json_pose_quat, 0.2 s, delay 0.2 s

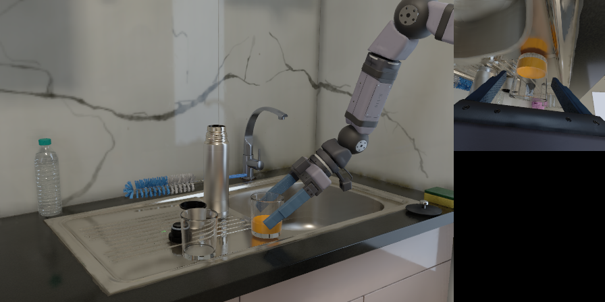R 602 -172 903, 73 23 -65, -30 95 0, 110. Camera 483 918 1286, 19 -96 -21, -98 -19 0
{"arm": {"position": [0.602, -0.172, 0.903], "rotation": [0.416, -0.141, 0.896, 0.063], "gripper": 0.110}}

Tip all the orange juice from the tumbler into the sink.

{"arm": {"gripper": 0.060}}
